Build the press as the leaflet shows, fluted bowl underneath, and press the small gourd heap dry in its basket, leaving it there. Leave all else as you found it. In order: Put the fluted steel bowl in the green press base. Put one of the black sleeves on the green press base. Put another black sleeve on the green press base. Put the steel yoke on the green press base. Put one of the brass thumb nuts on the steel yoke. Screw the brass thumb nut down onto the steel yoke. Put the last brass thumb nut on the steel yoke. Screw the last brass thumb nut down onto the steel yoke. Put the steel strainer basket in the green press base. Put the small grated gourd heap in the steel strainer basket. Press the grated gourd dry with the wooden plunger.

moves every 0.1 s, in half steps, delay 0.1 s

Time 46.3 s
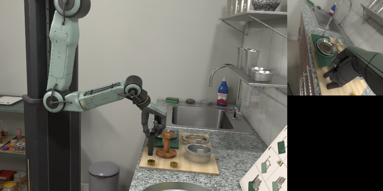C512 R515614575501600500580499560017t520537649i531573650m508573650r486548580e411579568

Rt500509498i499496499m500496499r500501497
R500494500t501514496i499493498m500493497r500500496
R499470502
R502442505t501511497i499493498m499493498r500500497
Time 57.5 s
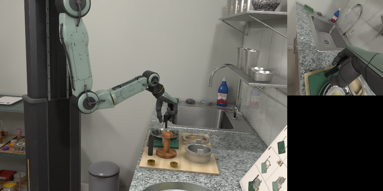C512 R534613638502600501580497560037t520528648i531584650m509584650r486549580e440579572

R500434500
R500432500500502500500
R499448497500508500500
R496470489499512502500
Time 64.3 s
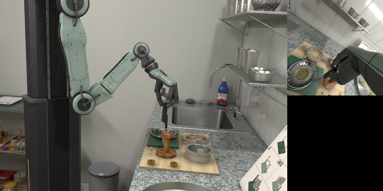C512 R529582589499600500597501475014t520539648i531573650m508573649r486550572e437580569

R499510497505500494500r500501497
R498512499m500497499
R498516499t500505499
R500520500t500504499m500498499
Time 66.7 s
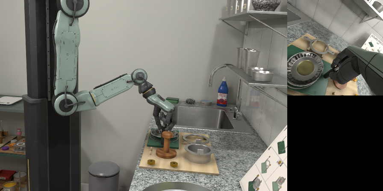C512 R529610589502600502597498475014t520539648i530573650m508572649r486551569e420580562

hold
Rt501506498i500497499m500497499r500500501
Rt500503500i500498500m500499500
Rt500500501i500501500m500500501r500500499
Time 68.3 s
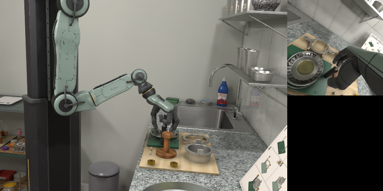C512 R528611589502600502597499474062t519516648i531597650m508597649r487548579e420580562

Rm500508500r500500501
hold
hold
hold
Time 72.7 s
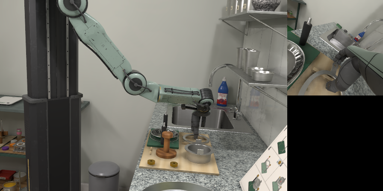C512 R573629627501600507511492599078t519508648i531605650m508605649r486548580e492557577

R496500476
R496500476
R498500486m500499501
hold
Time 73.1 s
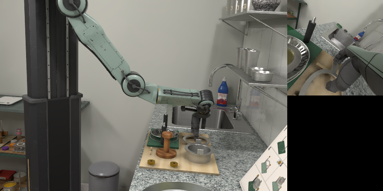C512 R573629623501600508511492599079t519508648i531605650m508605649r486548580e490559575

hold
hold
Rt500505500i500496500m500497499
R499500502t500506500i500494500m500495499
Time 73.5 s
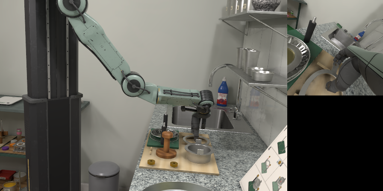C512 R573629623501600507511492599077t519508648i531604650m508604650r486548580e491559575

R500500504t500506500i500494500m500495500
Rt500505500i500501500m500495500
R501498503t500505500m500495500
R500498504m500495500
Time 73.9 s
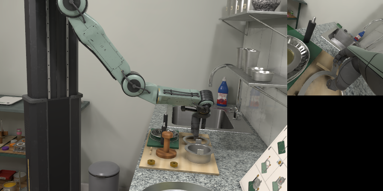C512 R573629623501600507511493599066t520515648i531602650m508598650r486548580e491558575

R500500504t500504500m500495500
R500500504t500504500m500495500
R500498504m500501500
R501500503t500503500m500502500
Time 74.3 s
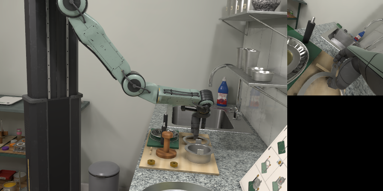C512 R573629624501600507511493599061t520519648i531603650m508594650r486548580e491558575

R501500503t500508499i500494500m500496499r500500499
Rt501519497i499488500m500489498r500500496
Rt502527494i499485499m500484496
Rr500500496
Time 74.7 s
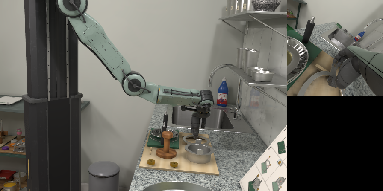C512 R573630625501600507511492599051t520524648i531597650m508592649r487548577e491558576

Rt501527494i499486499m500484497r500500497
Rm500485497r500500497
Rr500501497
Rr500501497
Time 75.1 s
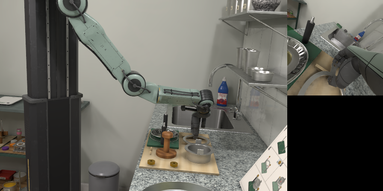C512 R573629625501600507511493599050t520524648i531597650m508590650r487549573e491558576

R500496500
R499482502r500501497
R499466506
R500450513
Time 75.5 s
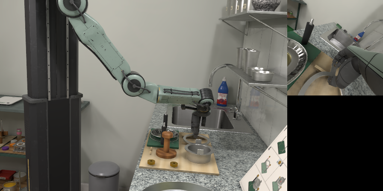C512 R573626626501600508511492599050t520524648i531596650m508590650r486550569e490559576

R500438518t501528493r500501498
R491426513
R479422507
R459426506
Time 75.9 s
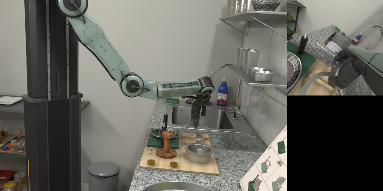C512 R571611628501600508511492599050t520524648i531596650m508590650r486551567e488561576

R440432508497498501500
R423446511
R412458514496500503500
R418476512
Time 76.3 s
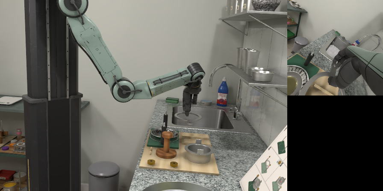C512 R555598631502600507511493599050t519524648i531596650m508590650r486551567e476568577

R432488511
R437498509
R436502508496500503500
R442510509
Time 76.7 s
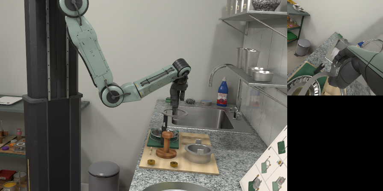C512 R540597633501600506511494599050t519524648i531596650m508590650r486551567e465573576

R453516508
R471514504
hold
R500500500
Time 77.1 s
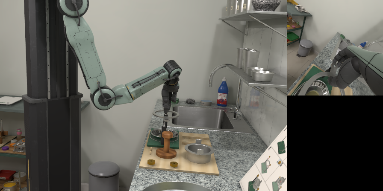C512 R534600634501600505511495599050t520524648i531596650m508590650r486551567e459575575

R500500500497498501500
hold
hold
R500498500498504499500
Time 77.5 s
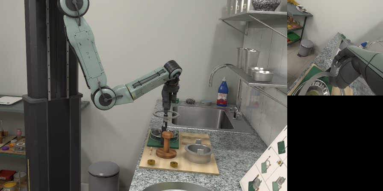C512 R534600634500600505510495599050t519524648i531596650m508590650r486551567e459575575

R502498496499508497500
R502498496500510496500
R502500496498510495500t503528493i497487498r500501500
hold
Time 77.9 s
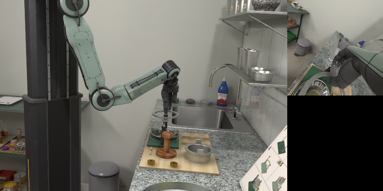C512 R534600633503600505517495598050t520524648i531596650m507590650r486551567e456576574

R498498499498502499500
hold
R500498500
hold
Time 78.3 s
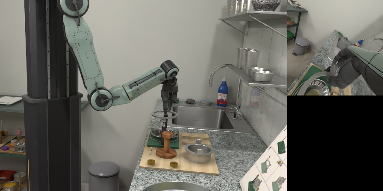C512 R534600633504600504518495598050t521524648i530596650m507590650r486552567e456576574

R500502500498498499500
R502508501499496497500
R502510501
R502510501
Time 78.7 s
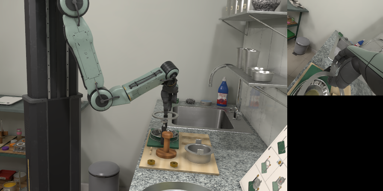C512 R535602633505600505516495598050t521524649i530596650m507590650r486552567e456576574

R500510500
R498510499
R498506499t500528493
hold
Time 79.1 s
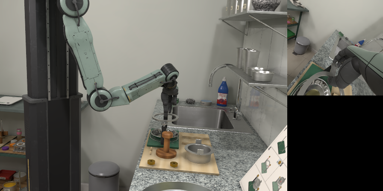C512 R535604633505600505516495599050t521524649i530596650m507590650r486552567e455576574

hold
R500504500
R500512500
R500514500
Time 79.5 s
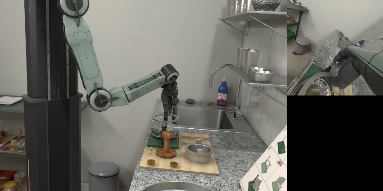C512 R535606633505600505516495598050t520524648i530596650m507590650r486552567e454576574

R500512500
R500508500
hold
hold
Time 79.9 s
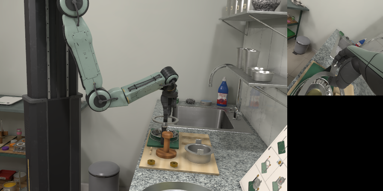C512 R535608633505600504516495599050t520524648i530596650m507590650r486552567e454577574

Rt500521495i499490499m501490497
Rt500507499i500497500m500497499
Rt500499500i500501500m500501500
hold
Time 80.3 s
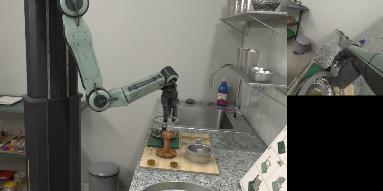C512 R535607633505600504516495599052t520522649i531597650m507591650r486552567e454577574

Ri499501500
Rt499500500m500501500
Rt500498500i500503500m500503500
Rt499493500i500505500m500506500r500498503
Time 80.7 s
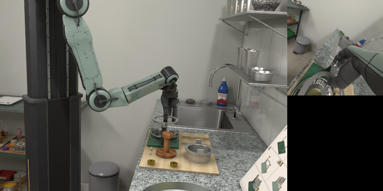C512 R535608633505600504516495599056t520521649i530599650m507593650r486552567e454577574

Rt499493500i500505500r500497507
Rt500496500i500501500m501502500r500497508
R500498500i500498500r500498507
R500478500503500499500i500497500r500500505
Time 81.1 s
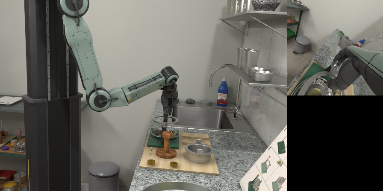C512 R535607633505600504516495599065t520515649i530602650m508597650r487548576e454577574

R499458497i500497500r500500504
R500456491510502498500i500497500
R501466480519504498500i500497500
R505478449518506500500
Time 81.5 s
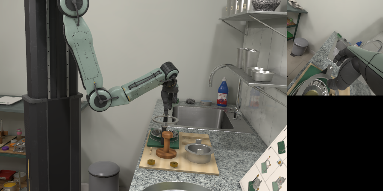C512 R535599632507599512518487598063t520515649i530598650m508597650r487548579e454577572

R510488418512508499500
R512496401504510500500
R513498394501510503500
R513500394498510504500
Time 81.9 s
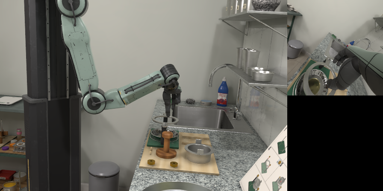C512 R538597612508598518524481595063t520515649i530597650m508597650r487548580e451578566

R514502393496510503500
R514502393496510503500
R514502393496510503500
R514500393496510503500
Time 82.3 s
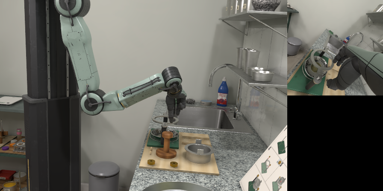C512 R541597585508598516533482593063t520515649i530597650m508597650r487548580e452577561

R515500394496510503500
R515502394496510503500
R514500393496512503500
R515500391496512503500
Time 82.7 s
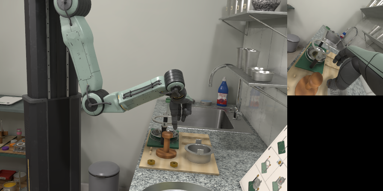C512 R543597564508599515540483590063t520515649i530597650m508597650r487548580e456576554

R515500391496510503500
R509504393496510503500
R500512397496512503500
R473530419493512505500
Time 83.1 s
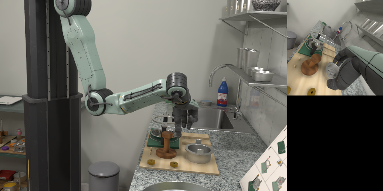C512 R545598541507599513548485587063t520515649i530597650m508597650r487548580e461573546

R445548450490512506500
R425560485488510505500
R418562512488508505500
R418564526490508506500
